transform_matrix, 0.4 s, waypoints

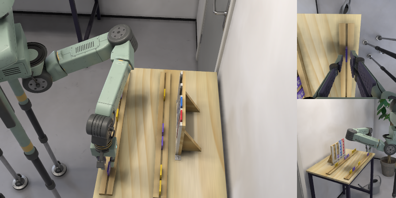R 400 -360 77, 0 0 -100, -92 38 0, 20. Base. Camera 368 -939 1156, 20 59 -78, 95 -32 0
matrix: -0.385 -0.923 -0.001 0.400 -0.923 0.385 -0.001 -0.360 0.001 0.000 -1.000 0.077; gripper: 0.020
base: 0.000 0.000 0.000

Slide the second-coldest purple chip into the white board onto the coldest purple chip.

matrix: -0.392 -0.920 0.002 0.400 -0.920 0.392 -0.003 -0.360 0.003 -0.003 -1.000 0.053; gripper: 0.000
base: -0.001 0.000 0.000
